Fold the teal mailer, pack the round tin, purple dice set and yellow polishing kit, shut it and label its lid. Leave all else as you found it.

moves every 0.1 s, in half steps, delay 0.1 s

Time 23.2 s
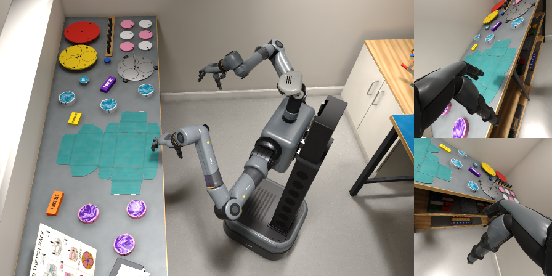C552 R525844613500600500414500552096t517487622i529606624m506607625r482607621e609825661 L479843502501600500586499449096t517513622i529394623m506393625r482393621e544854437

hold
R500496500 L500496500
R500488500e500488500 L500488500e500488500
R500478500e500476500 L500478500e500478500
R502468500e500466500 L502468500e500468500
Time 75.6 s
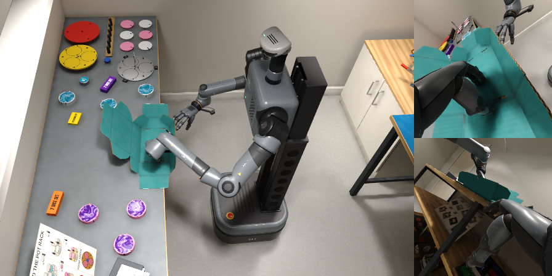C552 R486907586455572447454430445096t517481619i530612620m506614621r481614617e595858645 L462881521499600500524500403059t517490623i527414625m506417625r484417621e544843459

R460502497500500500500
hold
hold
hold
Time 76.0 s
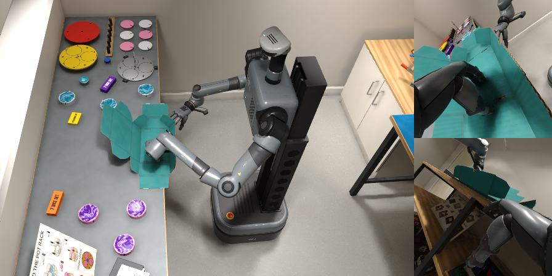C552 R480907586455572447454430445096t517481619i530612620m506614621r481614617e591859644 L462881521499600500524500403059t517491623i527414625m506418625r484417621e544843459

R496502499
hold
hold
R498500500
hold
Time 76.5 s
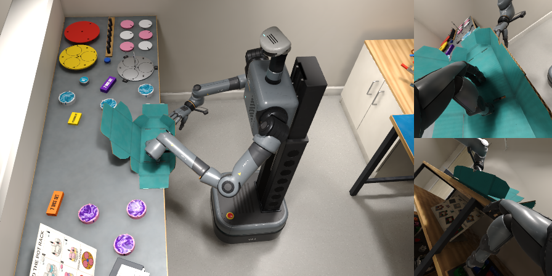C552 R480907586455572447454430445096t517481619i530612620m506614621r481614617e591859644 L462881521499600500524500403059t517491623i527414625m506418624r484417621e544843459

R496502499
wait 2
R493480504t500505503i499494503m500494503r500496503 Lt500495500
R491458510500498498500t500510504i499488504m500489503r501490504e495478536 Lt500497500i500503500m500499500r500499500
R489448510502496499500t500512505i499487504m500488503r501488503 Lt499500500i500501500m500497500r500498500
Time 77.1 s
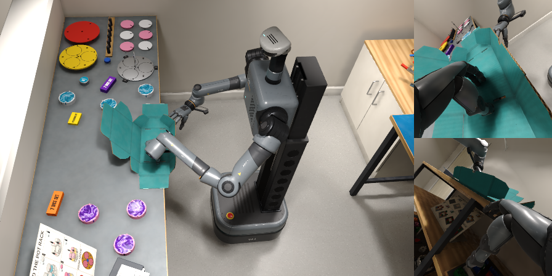C552 R480905587455572447454430445096t517482619i530611621m506612622r481613618e591859645 L462881521499600500524500403059t517491623i527414625m506418624r484417621e544843459

R488446505500494498500t500512503i499491502m500490501r501489501 Lt499502500
R488446499500492498500i499492500m500489500r501489500 Lm500496500
R485448492502488499500t500509500i499489500m500489499r501487500 Lr500499500
R480450487502484499500t500508500i499489500m500489500r501487500
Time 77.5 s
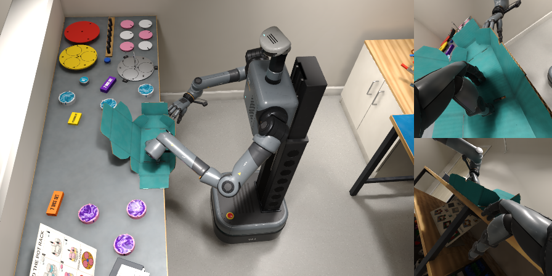C552 R479893588458573446456431443084t517495624i528596625m506595625r483598621e589853654 L462881521499600500524500403060t517492623i527414625m506416624r484415621e544843459

R478452482503482497500i499488500m500489500r501487500 Lt499501501m500498501
R473456477507478496500t500506499i499490500m500495500r501495500
R469460474512474495500t500509500i500496500m500497500r500495500 Lt499501501
R464464471514470493500t500510500i500499500r500496500
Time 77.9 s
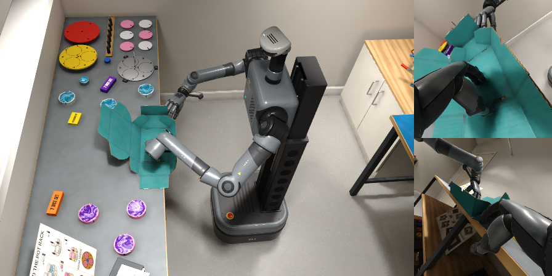C552 R475882585467575443463434435059t517504624i527580625m506579625r484583621e579849659 L462881522499600500524500403061t517492624i527415625m506414624r484414621e544843459

R464468471516470492500t500501500i500500499m500498500 Lt498502500
R471474466520472493500t500508499i500495499m500496499
R480482462522474493500t501516498i499492499m500495499e417468505 Li500499500
R486490457524476493500i500495500
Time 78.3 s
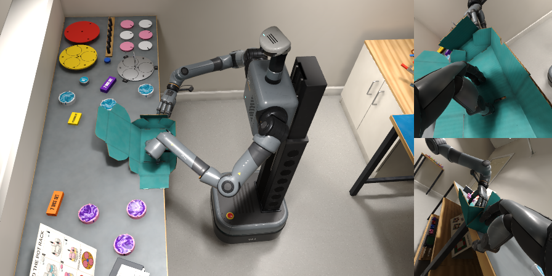C552 R470875579483583447476444421047t517512624i526574624m506577624r485579621e560844662 L462881522499600500525500403061t517492624i527415625m506415625r484414621e544843459

R489496458524478493500t499497500i501508501m500506501
R494502457524484495500i501510501m500509502
R495508460519488496500t499491501m500511502 Lt498502500
R495508470511494496500i501508500m500510501
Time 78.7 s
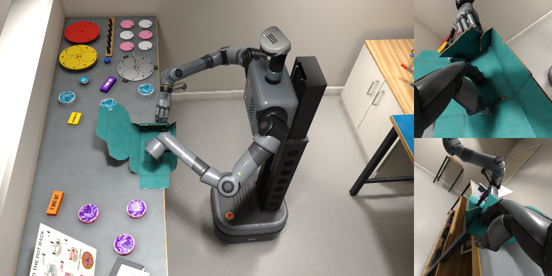C552 R469874572494592461487460409038t517518623i526572624m506574624r485579621e546839661 L462881522499600500525500403061t517492624i527415625m506415624r484414621e544843459

R497506485500500498500i501510501m500509501
R497502512487508501500i501511501m500509501
R497502536474518504500i501511501 L503532495i500498500m500497500
R500512553466526506500i501509501 L503520495
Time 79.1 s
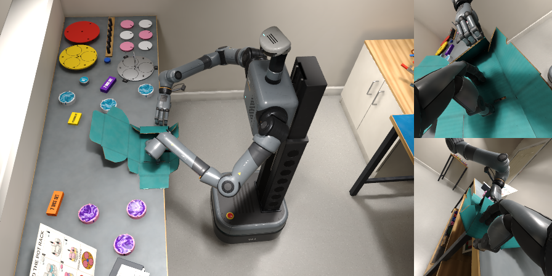C552 R469873572493591459486459410049t517515624i526578624m506583625r485579621e548840661 L462881522499600500525500403061t517492624i527415625m506414624r484414621e544843459

R501526558463532510500m500497500 L503506495t498502500
R502542560467534511500m500495499 L501490496t498503500m500499501
R506548559473534510500i500501500m500495499 L500478498t499503500
R507532541484522506500i500497500 L500480502t501500500i500501500m500501500
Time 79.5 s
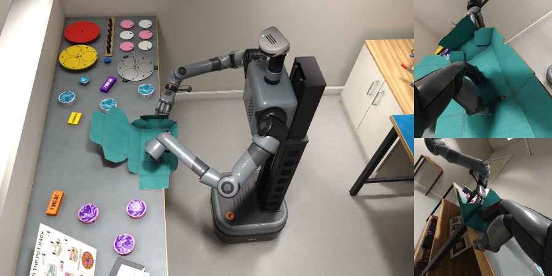C552 R468878582479579443473439426052t517515624i527584625m506582625r485579621e564846661 L462881521500600499524499403064t515493624i527413625m506412625r484414621e544843458

R504514517i500495499 L501492502m500502500
Ri500495499 Lt501498500
Ri500497500 Lt501499500
hold
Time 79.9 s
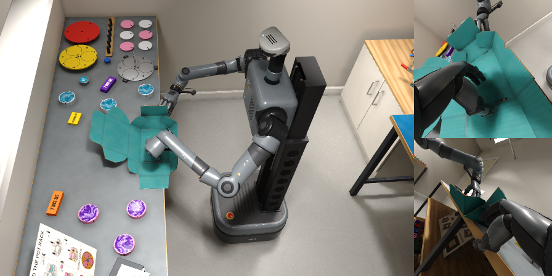C552 R469882587471574439468433433049t517515624i527580624m506580624r485579621e572850659 L462878521500600500524500403063t516493624i527414625m506414625r484414621e544842458

hold
R504500501
R504498499 L501500496
hold
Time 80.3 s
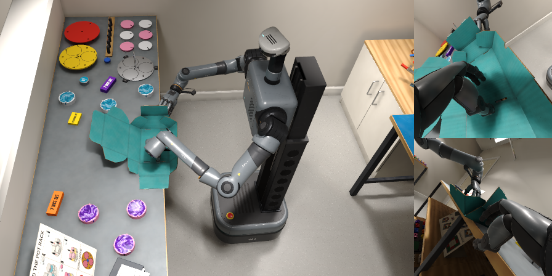C552 R469882587471574440468433433048t517515624i526579625m506580624r485579621e572850659 L462878521500600500524500403062t517493624i527414625m506414625r484414621e544842458

hold
hold
R547494519507498496500t500496500i500504500m500503500r500504500e535472527 L478486464503482495500t500504500i500497500m500497500r500496500
R590488538514496493500t500495500m500504500r500505500e571444548 L456470426506466491500t500509500i501491500m500491500r499491500
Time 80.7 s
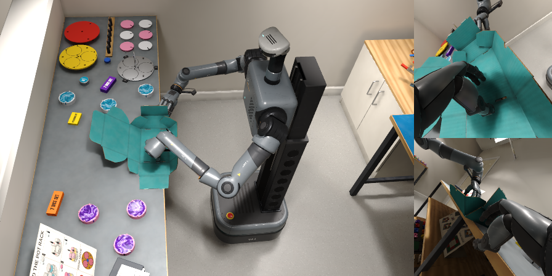C552 R469881587471574440468433433048t517515624i526579625m506580624r485579621e572850659 L462878520500600500524500403062t517493624i527414625m506414625r484414621e544842458

R604484537518494492500t500496500 L452462408508458492500t500514500i501490501m500486500r499486500
R591476524523492489500 L453464406506458491500t500516498i501487500m500483499r499485500
R551456483537488484500i500501500 L448470407506460491500t500516495i502483496m500483497r499486497
R510438441548484479500 L443478412506464493500t500512495i501486495m500487496r499487496
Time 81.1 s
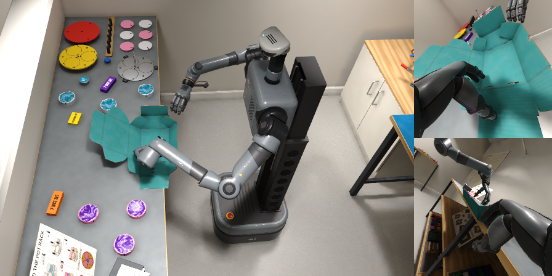C552 R489878595478583449467445424056t517510624i527583625m506583624r484583621e586836669 L453871503506600506551502414090t517507624i528401625m506399625r483400621e543838454

R489428419548486479500e363424529 L438498415506470493500i501491495
R482428413543494482500e370504483 L439514422503474495500
R479432407531498489500e375544456 L460528451503470495500i501494497
R477440400518500494500e376540442 L486538488506464493500
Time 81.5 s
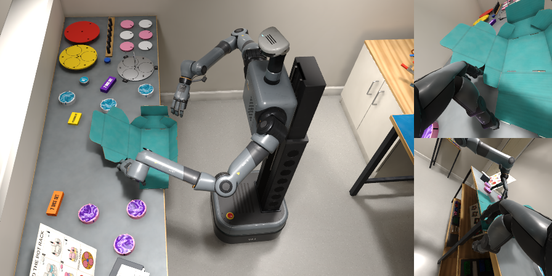C552 R489864580495598480469480407057t517510624i527583625m506583624r484584621e561822675 L440870485510599512570502428096t517518619i529391622m506387621r481387618e538833455

R476450395509500498500e384532433 L512556528507454489500
R473462397 L529562552507452489500
R464492419502504500500 L527544543505468495500
R453526448507508498500 L510514519502488499500
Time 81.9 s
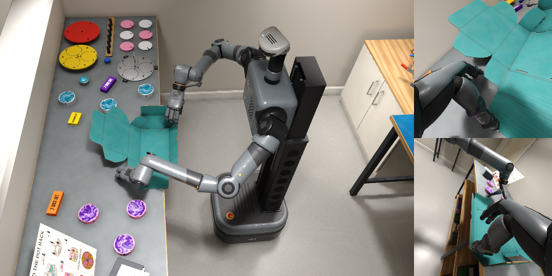C552 R483853556498600490469490406057t517510624i527583625m506583624r484584621e532831657 L442882490512597521590498457096t517519619i530390622m506387621r481387617e546842456

R442560478511514496500
R430584500511520498500
R428596509507524498500 L500504500r500502501
R432594510502526499500
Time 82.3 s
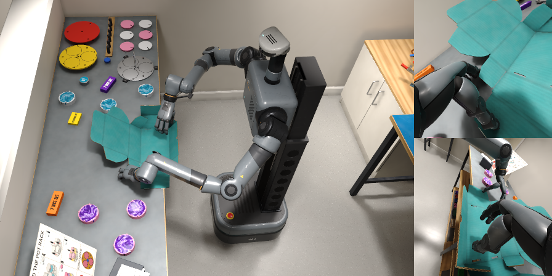C552 R472865552500600498459498409057t517510624i527583625m506583624r484584621e527834650 L442882491511597522591499459096t517519619i530390622m506387621r481386617e546842456

R457574508502518500500
R485550505
R497538503 Lr500502501
R499534504 L502504499500502498500
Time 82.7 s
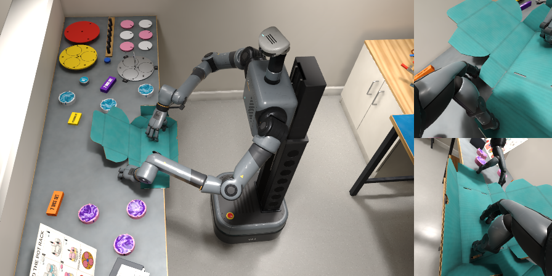C552 R463880553501600501448501414057t517510624i527583625m506583624r484584621e527839646 L442882491511597521591499459096t517519619i530390622m506387621r481386617e546842456

R499534504 L499502494500516498500
L496502489499534498500i501495497
Ri500502500 L495500486499542498500i501495496
Rt501502500 L495498485500544500500i501494496r500499500
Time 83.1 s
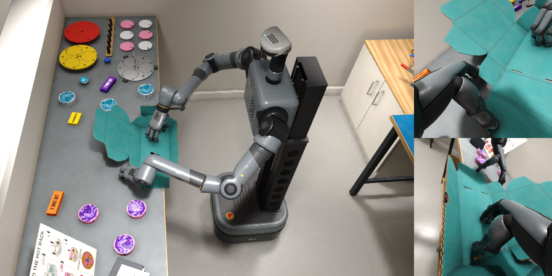C552 R463881553499600500448500414057t516508623i527581625m506583624r484584621e528839645 L443882489514597519583498445096t517519619i530388621m506387621r481388618e542838456

Ri500504500 L497498485500544500500i501494495
Rt501503500 L497498487500542500500i501495495
Rt501503501 L495498486500542498500i501496495
Rt501504501i500504501m500500501 L497498487500542498500i500499497
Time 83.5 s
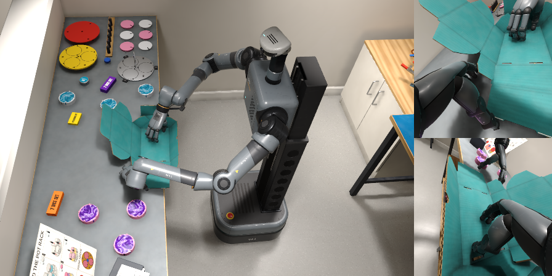C552 R463881553499600500449500414058t516508623i527581624m506583624r484584621e528839645 L444881486519597514565499424096t517519619i530384618m506387621r481387618e536833459

Ri500505501 L503498488498538500500i500501500
L513498491498532500500i500504502
Rt501504501 L532494497498520501500i499505503
Ri501506500m500500501 L547490509495508505500i499506504
